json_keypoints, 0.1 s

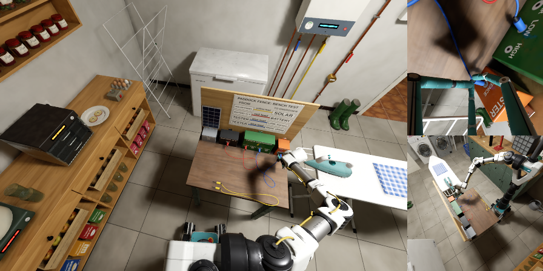R 652 -564 849, 42 -8 -90, 89 -16 43, 10, tips 0 -13 167, 8 -7 197, -6 -8 197. Base. Camera 43 -6 2001, 56 4 -83, 6 -100 -1
{"arm": {"points": [601.1, -555.1, 957.2, 638.6, -561.9, 842.4, 665.2, -566.8, 855.3], "thumb": [0.0, -13.1, 167.0], "index": [8.3, -7.5, 196.9], "middle": [-6.4, -7.5, 196.8]}, "base": [0.0, 0.0, 0.000]}

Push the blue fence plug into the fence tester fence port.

{"arm": {"points": [619.3, -556.3, 959.9, 652.4, -562.0, 842.7, 690.5, -568.9, 861.8], "thumb": [0.0, -13.2, 167.1], "index": [-21.7, -3.5, 185.9], "middle": [19.6, -1.6, 188.8]}}
